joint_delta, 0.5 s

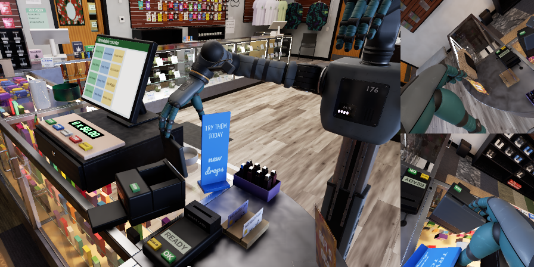R joints 104 68 -86 97 75 -81 46, 494 -330 212, -6 6 -100, 96 -28 -7, 96, tips 15 -12 123, 21 112 121, 4 110 122, -12 110 120, -28 100 105. L joints 152 17 -85 85 -66 103 -108, 324 -4 462, 0 0 -100, -100 0 0, 96, tips 15 12 123, 21 -106 124, 4 -106 125, -13 -107 122, -28 -104 102. Torso joints 843. Camera 979 170 517, -67 -62 -42, -68 73 2

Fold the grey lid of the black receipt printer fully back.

R503544512588504474539500t500501500i500496502m500500501r500498501l499504498 L499500499500499499499500
